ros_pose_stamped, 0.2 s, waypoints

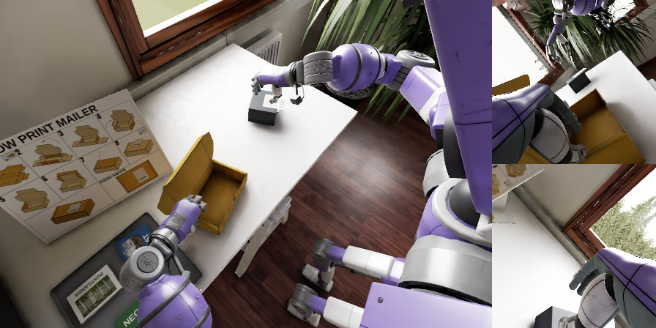R 546 -285 942, 20 -18 -96, 98 -1 21, 42, tips 15 19 124, 21 75 126, 4 75 125, -12 76 122. L 518 124 826, 9 -40 -91, -15 90 -41, 20, tips 15 -29 124, 21 -64 125, 4 -64 125, -13 -66 121. Base. Camera 302 250 1464, 26 -46 -85, -85 -53 3
right_pose: {position: {x: 0.5455, y: -0.2852, z: 0.9419}, orientation: {x: 0.710, y: 0.691, z: 0.011, w: 0.136}}
right_gripper: {position: 0.0418}
right_thumb: {thumb_x: 0.0152, thumb_y: 0.0185, thumb_z: 0.1242}
right_index: {index_x: 0.0211, index_y: 0.0755, index_z: 0.1256}
right_middle: {middle_x: 0.0044, middle_y: 0.0752, middle_z: 0.1252}
right_ring: {ring_x: -0.0122, ring_y: 0.0758, ring_z: 0.1218}
left_pose: {position: {x: 0.5176, y: 0.1241, z: 0.8263}, orientation: {x: -0.082, y: 0.974, z: -0.207, w: 0.029}}
left_gripper: {position: 0.0203}
left_thumb: {thumb_x: 0.0152, thumb_y: -0.0290, thumb_z: 0.1243}
left_index: {index_x: 0.0211, index_y: -0.0645, index_z: 0.1251}
left_middle: {middle_x: 0.0039, middle_y: -0.0642, middle_z: 0.1251}
left_ring: {ring_x: -0.0129, ring_y: -0.0656, ring_z: 0.1215}
base: {forward: 0.0000, left: 0.0000, turn_left: 0.000}

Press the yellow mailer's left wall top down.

right_pose: {position: {x: 0.5456, y: -0.2853, z: 0.9418}, orientation: {x: 0.710, y: 0.691, z: 0.011, w: 0.136}}
right_gripper: {position: 0.0420}
right_thumb: {thumb_x: 0.0153, thumb_y: 0.0186, thumb_z: 0.1242}
right_index: {index_x: 0.0213, index_y: 0.0756, index_z: 0.1249}
right_middle: {middle_x: 0.0044, middle_y: 0.0753, middle_z: 0.1253}
right_ring: {ring_x: -0.0122, ring_y: 0.0756, ring_z: 0.1219}
left_pose: {position: {x: 0.5181, y: 0.1201, z: 0.8284}, orientation: {x: -0.102, y: 0.954, z: -0.278, w: 0.042}}
left_thumb: {thumb_x: 0.0153, thumb_y: -0.0287, thumb_z: 0.1244}
left_index: {index_x: 0.0212, index_y: -0.0643, index_z: 0.1251}
left_middle: {middle_x: 0.0039, middle_y: -0.0638, middle_z: 0.1246}
left_ring: {ring_x: -0.0130, ring_y: -0.0657, ring_z: 0.1214}
base: {forward: -0.0001, left: -0.0001, turn_left: 0.000}
